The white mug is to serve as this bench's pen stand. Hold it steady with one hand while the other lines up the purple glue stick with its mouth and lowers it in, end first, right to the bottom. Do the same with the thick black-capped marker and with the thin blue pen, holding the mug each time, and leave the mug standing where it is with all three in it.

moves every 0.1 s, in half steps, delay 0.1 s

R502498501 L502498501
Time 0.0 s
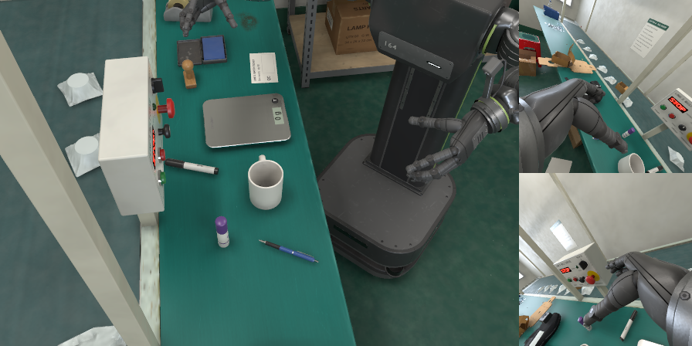C552 R467666474515531406402494483080t513490603i518589604m503590605r489590602l476588586e491707574 L558664392411540521517487598081t513510603i518411604m503411605r489410602l476412586e666683403

Lm500501500
Li498500500m500516499r500509501l500502501
Li497500500m500537488r500536496l502520506
Li496500500m501546468r502553473l505545497
Li497500500m502534463r502543457l506551473
Lr502519463l503531461
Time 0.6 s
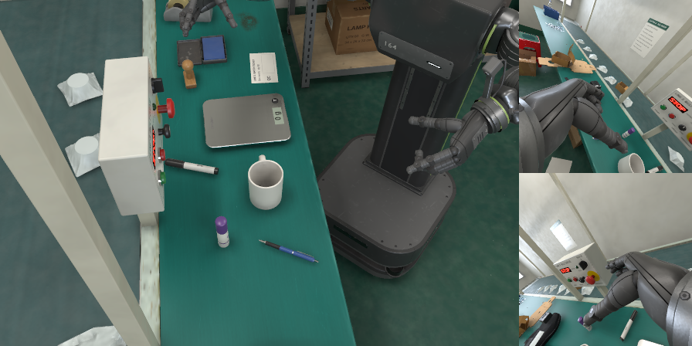C552 R467666474515531406402495483080t513490603i518589604m503590605r489590602l476588586e491707574 L558664392411540521517487598068t513510603i515411604m504449592r489448596l479436591e666683402

Ll501509472
Lm500501495l500500487
Lm500500496r500499496l501500495
R505504498t500506501i500494501m500494500r500494500l500496502 L495502502t500494501i500505501
R511512494502498501500t500511501i500489501m500488500r500488500l500491504 L484506502498500499500t500489501i500511501
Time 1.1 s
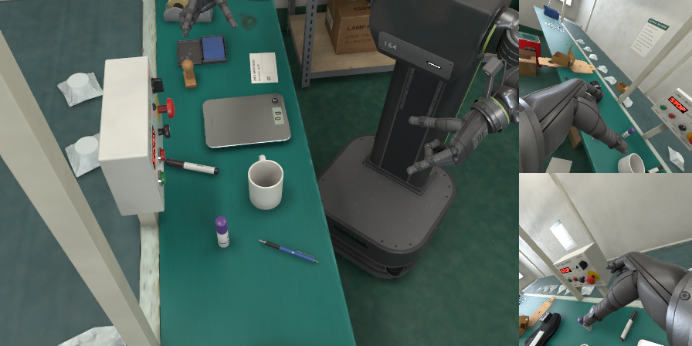C552 R467666474515531406402495483080t513490603i518589604m503590605r489590602l476588586e491707574 L558664392411540521517487598061t513511603i513411604m505464564r491467558l482468552e666683403

R522530483506498501500t500511501i500487501m500488500r500488500 L460516502497500497500t500488501i500513501
R533548473511496500500t500512500i500489500m500488500r500489500l500495503 L434526502497500492500t500488500i500513500
R544568464513494501500t500511500i500489500m500488500r500488500l501493502 L408536502496500490500t500488500i500506500
R550584458514492502500t500512500i500490500m500488500r500488500l501489502 L393546502494498489500t500489500i500511500m500500499r500500499l500500499
R554594456515492500500t500505500i500499500m500499500r500494500 L384552503492498488500t500498500i500503500m500500499l500499500
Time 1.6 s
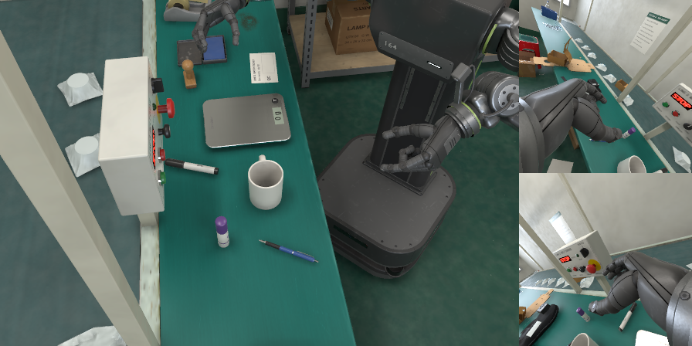C552 R472674470516536408402495481052t513506605i518571606m503572605r490572602l477577591e491707573 L548668391412544520517488598035t513493605i513428605m505463563r491466556l482468550e655685399

R554602456517492501500t501517498i500493499m500496499r500496500l500493500 L381556504490498487500t500494500i500507500
R550608458517492501500t500502500i500497500m500497500e504522486 L381560504490498487500t501481497i501518497m500500498r500500498l500500498e385512499
R547614461517492501500t500507499i500494499e509532484 L384564503492498488500t500501500i500499500m500500501r500500501l500501500
R544618464517492501500t500496500i500500501e514542482 L388566502493498486500t499506500r500500501
R540620467517494501500t500497500i500501500e519548480 L393568502493500486500t499510501l500500501
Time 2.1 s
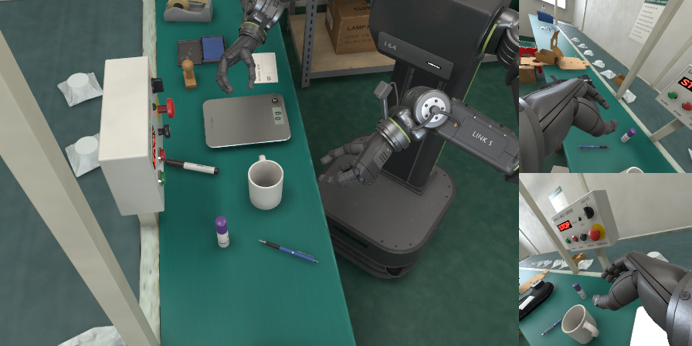C552 R483699460521548415403497474031t513519604i518562605m503564605r490564602l477566591e492713571 L520682391417554517515492599018t513482604i513439605m505464562r492466555l482467549e631688397

R536616472515494500500 L397572502491500485500t500504500
R529606478513494501500 L399576503490498487500
R522584483511494500500 L403582502490498487500
R515560491508496501500 L410588503491498485500
R509534495 L419588502491498485500
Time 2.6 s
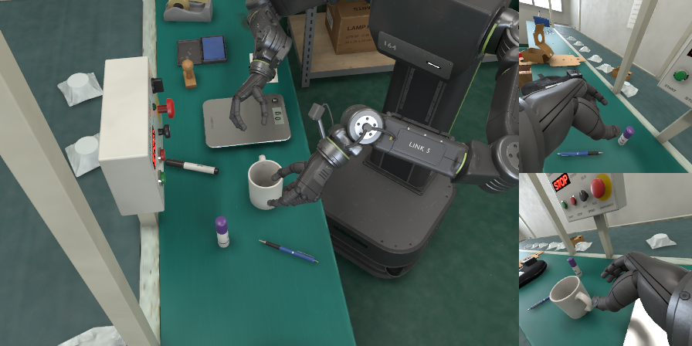C552 R489722454525556421405499470036t513516604i518564605m503564605r490564602l477566591e498723568 L498699391424563513514496599028t513489604i513433605m505463563r492466556l482467550e609691402

L432584501492498488500e429514539
L449568502493498491500
L467550501494498493500
R504498502 L482528501
L494512499
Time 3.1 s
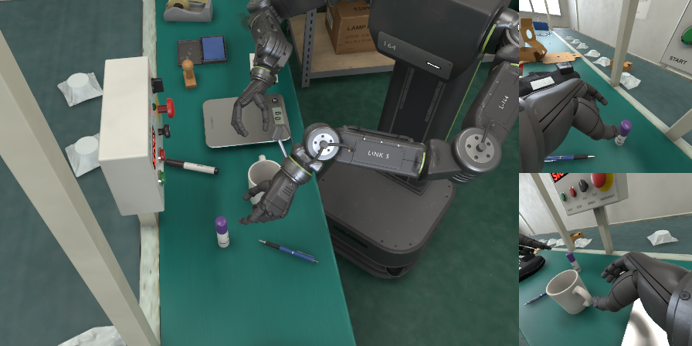C552 R490725454525557422405500470036t513515604i518564605m503564605r490564602l477566591e499725568 L485714392430570510513500599028t513489604i513433605m505463563r492466556l482467550e595694410

hold
L503500499500500500500
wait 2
L504498502
hold
R504496500
hold
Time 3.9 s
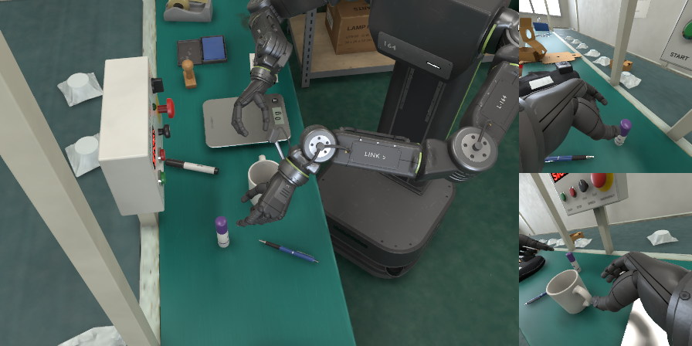C552 R490725454525557422405500470036t513515604i518564605m503564605r490564602l477566591e499724568 L485715391430571509513500599028t513489604i513433605m505463563r492466556l482467550e594695411

hold
hold
R504504495500496500500 L497506501
R505512489500492500500 L490514502
R506526476502484501500 L478528506
R506536466502480501500 L469540506
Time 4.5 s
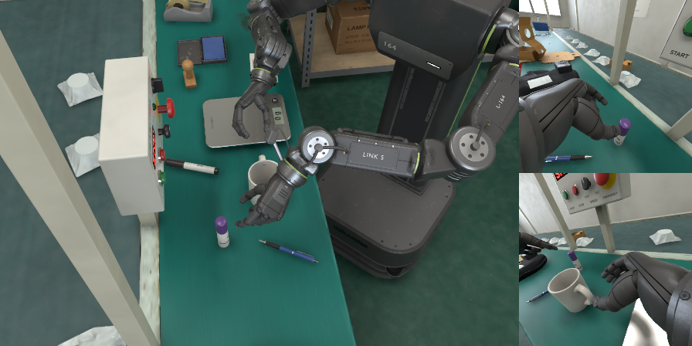C552 R491726453526557422405500468036t513515604i518564605m503564605r490564602l477566591e499725567 L484716392430571509513500599028t513489604i513433605m505463563r492466556l482467550e593695411

R509542458502478501500 L463550510
R512542457500480500500 L462552508500500500500
R514536462 L468546508
R513528471 L473536506e470496531
R510518481500498500500 L483522504e476488520
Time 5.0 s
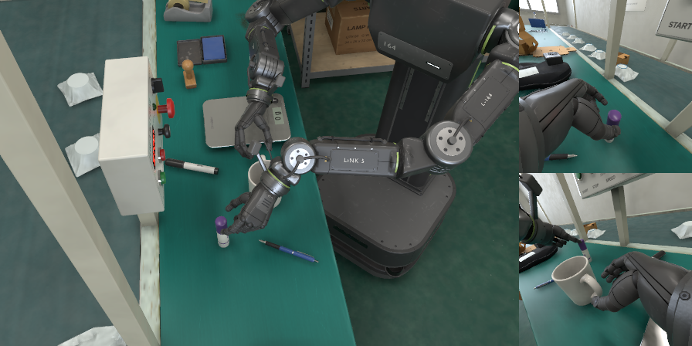C552 R493735445537558427411500455036t513515604i518564605m503564605r490564602l477566591e498727562 L475727393430571510513500599028t513489604i513433605m505463563r492466556l482467550e586698418

R509510489 L490512502e484486513
hold
hold
hold
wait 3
L506496501
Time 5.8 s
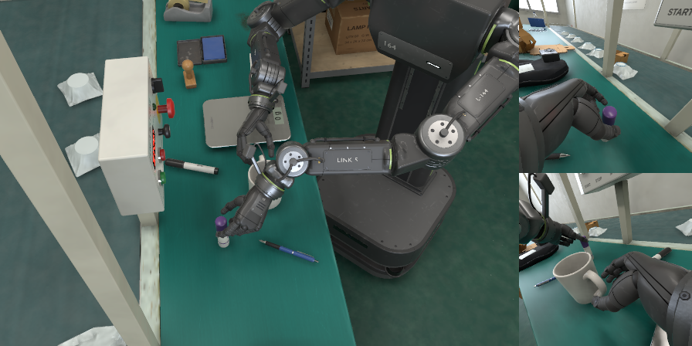C552 R494737443538558427411500454036t513515604i518564605m503564605r490564602l477566591e499729559 L473730393430571509513500599028t513489604i513433605m505463563r492466556l482467550e583697420

hold
hold
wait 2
Rt500505500i500495500m500495500r500495500l500494500 Lt500494500i499505500
hold
Ri500495500m500495500r500495500l500494500 Li500505500
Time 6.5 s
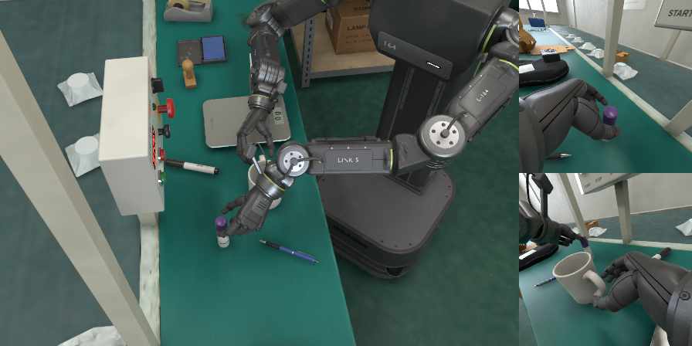C552 R494737443538558427411500454034t513516604i518563605m503563605r490563602l477564591e499729559 L474730393430571509513500599026t513487604i513434605m505463563r492466556l482467550e583697420

Rt500503500i500495500m500495500r500495500l500495500 Lt500496500i500505500
Rt500503500i500495500m500495500r500495500l500495500 Lt500496500i500505500
Rt500503500i500495500m500495500r500495500l500495500 Lt500496500i500505500
Rt500503500i500495500m500495500r500494500l500495500 Lt500496500i500505500
Rt500504500i500495500m500495500r500494500l500496500 Lt500496500i500505500
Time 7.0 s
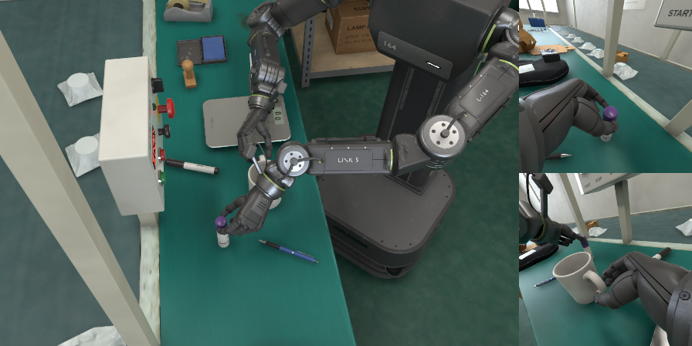C552 R494737443538558427411500454019t513522604i518554605m503554605r490555602l477555592e499729559 L474730393430571509513500599015t513480604i513442605m505463563r492466556l482467550e583697420

Ri500495500m500494500r500494500l500496500 Lt500496500i500505500
Rt500504500i500495500m500500499r500494500l500496500 Lt500497499i500504499
Rt500504500i500494500r500494500l500496500 Lt501490497i502511496m500500498r500500498l501500499
Rt500503499i500498499m500497499l500495500 Lt501484495i503516494m500500497l501500498
Rt500509497i500495497m500495499l500496500 Lt502482494i503517494r500500497
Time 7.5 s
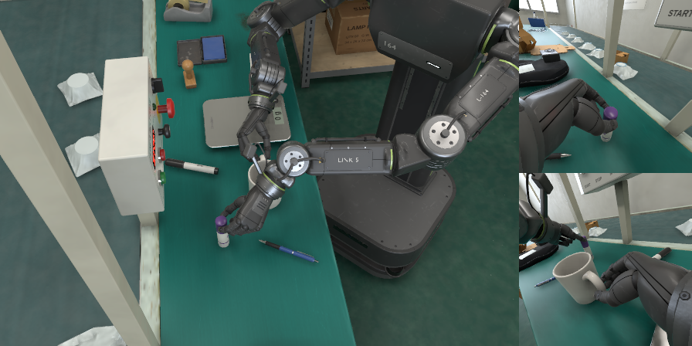C552 R494737443538558427411500454011t513526605i518549606m503551605r489545603l477549592e499729559 L474730393430571509513500599011t513478604i513445605m505463562r492466555l482467550e583697420

Rt501516495i499491496m500493499 Lm500500497l501500498
Rt501517494i499490496m500494498 L504494502r500500498l501500498
Rt501517494r500499500l500499500 L504488502m500500497r500500498
Rm501494497 L505474504500502500500r500500498l500500498
L506456507500504500500
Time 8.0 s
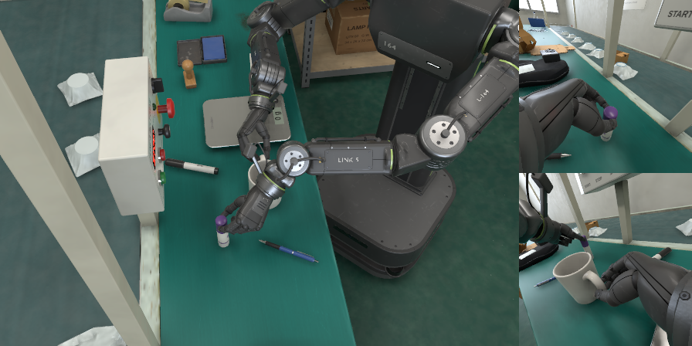C552 R494737443538558427411500454008t513527604i517548605m503549605r490543602l477545592e499729559 L474729393430571509513500599010t513477604i513446605m505463558r492466552l483467547e583696420

L513434514500508500500t502483495m500500498r500500498l500500498
L521416526500512500500
L534408543500516500500m500500498r500500498l500499498e539464460
L544410560500518500500e544464458
L556422574500518500500m500499498r500499499e548474459
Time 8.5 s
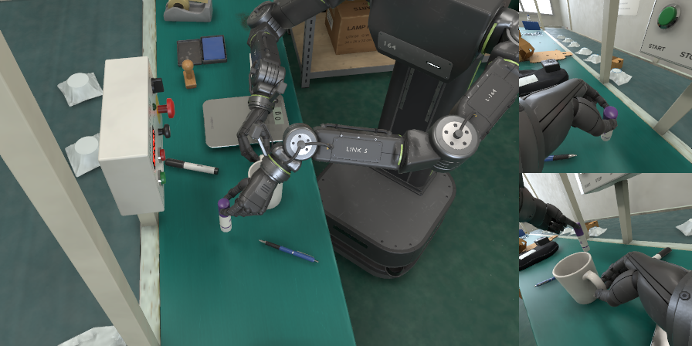C552 R494737443538558427411500454008t513528604i517548605m504549605r490542602l477544592e499729559 L476716398431571513519500598010t513477604i513446605m505463555r492466549l482467544e587692415

L562436585500518500500e545482465
L566452591500518500500e546492469
L567468594502518501500e541498474
L562482585503518499500r500499499l500499500e535502480
L550494571503516499500e528506486
